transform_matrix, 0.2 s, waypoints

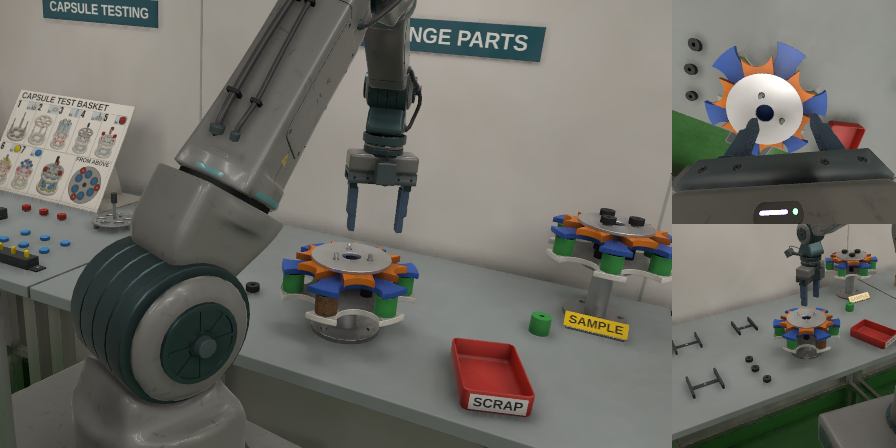R 586 68 192, 0 1 -100, 61 -79 0, 69. Base. Camera -242 -330 476, 83 47 -30, 52 -85 8
matrix: 0.789 0.615 0.005 0.586 0.615 -0.789 0.008 0.068 0.009 -0.003 -1.000 0.192; gripper: 0.069
base: 0.000 0.000 0.000

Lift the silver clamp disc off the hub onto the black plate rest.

matrix: 0.783 0.622 0.005 0.586 0.622 -0.783 0.008 0.062 0.009 -0.003 -1.000 0.177
